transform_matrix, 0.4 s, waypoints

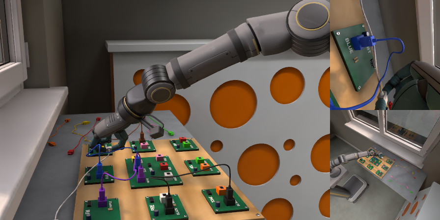R 615 -354 853, 0 -53 -85, 100 2 -1, 3, tips 15 27 90, 15 48 92, 6 37 54. Base. Camera 629 474 1133, -17 -96 -22, -98 18 -1
matrix: -0.024 1.000 -0.001 0.615 0.845 0.020 -0.534 -0.354 -0.534 -0.013 -0.846 0.853; gripper: 0.003; thumb: 0.015 0.027 0.090; index: 0.015 0.048 0.092; middle: 0.006 0.037 0.054
base: 0.000 0.000 0.000

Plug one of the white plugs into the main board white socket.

matrix: 0.070 0.997 0.019 0.615 0.875 -0.053 -0.482 -0.355 -0.480 0.050 -0.876 0.896; gripper: 0.000; thumb: 0.015 0.031 0.089; index: 0.016 0.043 0.090
